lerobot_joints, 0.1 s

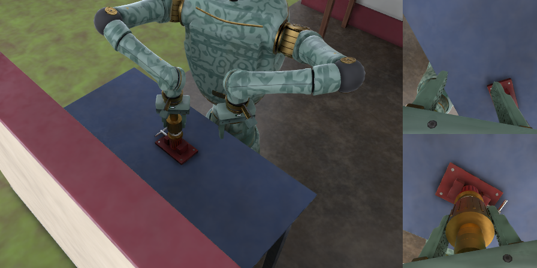R joints 113 18 -111 106 -104 85 -147, 423 -44 137, -1 -1 -100, 44 -90 0, 55. L joints 123 44 -109 117 -103 96 -100, 423 179 209, 0 -2 -100, 65 -76 1, 66. Torso joints 322. Base. Camera 1171 455 1099, -59 -31 -75, -47 88 1
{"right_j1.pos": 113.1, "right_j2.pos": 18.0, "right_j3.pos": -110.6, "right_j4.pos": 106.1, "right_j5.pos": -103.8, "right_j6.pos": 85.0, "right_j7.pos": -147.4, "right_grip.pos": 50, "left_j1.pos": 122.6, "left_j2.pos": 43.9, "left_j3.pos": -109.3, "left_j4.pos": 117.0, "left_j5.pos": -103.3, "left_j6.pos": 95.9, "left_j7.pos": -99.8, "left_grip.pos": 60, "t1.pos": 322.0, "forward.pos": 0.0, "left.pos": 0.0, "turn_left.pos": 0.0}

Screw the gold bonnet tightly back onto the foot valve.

{"right_j1.pos": 111.6, "right_j2.pos": 17.6, "right_j3.pos": -111.5, "right_j4.pos": 106.0, "right_j5.pos": -105.1, "right_j6.pos": 83.7, "right_j7.pos": -146.3, "right_grip.pos": 44, "left_j1.pos": 122.6, "left_j2.pos": 43.9, "left_j3.pos": -109.3, "left_j4.pos": 117.0, "left_j5.pos": -103.3, "left_j6.pos": 95.9, "left_j7.pos": -99.8, "left_grip.pos": 60, "t1.pos": 322.1, "forward.pos": 0.0, "left.pos": 0.0, "turn_left.pos": 0.0}
